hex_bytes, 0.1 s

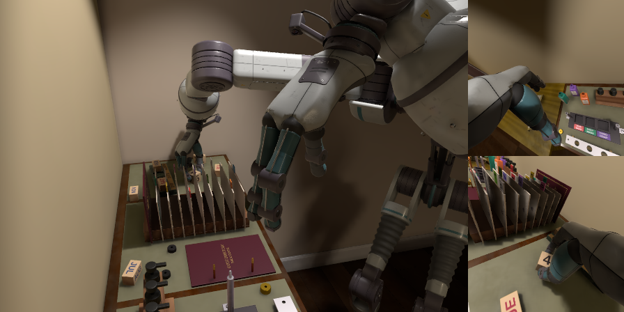R -157 615 1168, 20 97 -17, -65 0 -76, 19, tips 22 31 153, 23 87 154, 9 54 91. L 76 218 381, 0 100 0, 63 0 78, 119, tips 21 14 152, 30 -130 154, 6 -130 154. Base. Camera 650, 0 42 91, 100 0 0

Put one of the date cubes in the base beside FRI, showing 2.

8078287807F1800837F838008008008087EB7EF80180B7E7800800800800800800000800800800800800800800800800800800800
